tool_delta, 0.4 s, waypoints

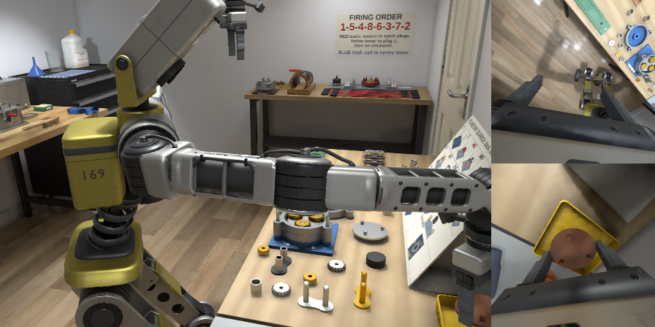R 384 483 589, 9 100 -2, 85 -6 53, 83. L -33 137 1342, 0 100 0, 24 0 -97, 110. Base. Camera 1366, -1 35 94, 100 3 0

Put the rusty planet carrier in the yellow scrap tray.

R496499530499499500490 L500500500 B500500500
